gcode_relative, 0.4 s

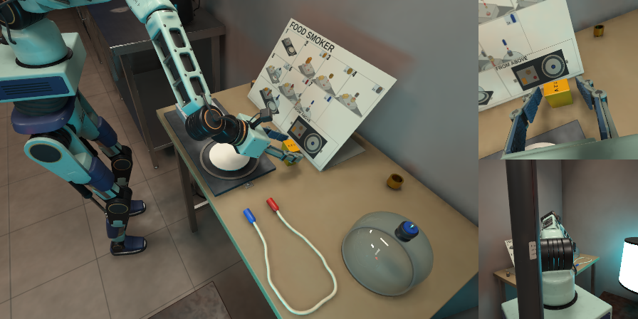R 679 -402 63, 84 10 -53, 12 -99 0, 74. Base. Camera 391 -874 586, 20 64 -74, 97 -25 4

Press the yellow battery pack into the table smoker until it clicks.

G91 G1 X0.1 Y-0.3 Z0.4 A-0.4 B-0.2 C0.0 S37.6
